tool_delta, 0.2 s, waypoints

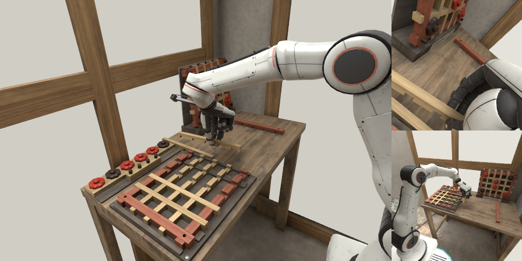R 50 443 813, -1 100 0, 53 0 85, 12, tips 22 51 175, 34 84 178, 9 85 177, -14 60 80, -31 59 72. Base. Camera 524, -2 44 90, 100 6 0

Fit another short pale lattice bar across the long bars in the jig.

R487455500497500503488t503527490i497486495m499487494r500500500l501500501 B500500500
